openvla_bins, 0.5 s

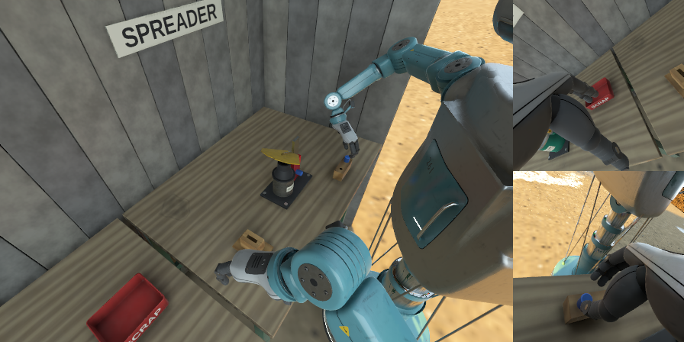R 394 -86 1045, 27 65 71, 24 67 -70, 36, tips 15 21 124, 24 72 125, 6 72 125. L 0 211 450, 4 72 69, 92 24 -30, 96, tips 15 12 123, 21 -106 124, 4 -106 125. Base. Camera 784, -4 -72 -69

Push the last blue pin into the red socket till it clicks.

128 151 150 128 128 128 63 128 132 128 128 125 128 128 125 128 128 128 128 128 128 128 255 128 128 128 128 128 128 128 128 128 128 128 128
